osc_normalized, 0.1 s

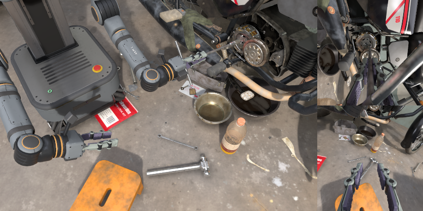R 585 -27 399, 12 86 -50, 94 6 32, 36. L 492 423 425, 1 100 -7, 11 7 99, 8. Camera 980 -93 1109, -48 31 -82, 57 82 -2

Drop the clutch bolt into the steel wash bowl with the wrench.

[0.000, 0.000, 0.000, 0.000, 0.000, 0.000, 0.32, 0.000, 0.000, 0.009, 0.006, 0.343, -0.038, 1.00]
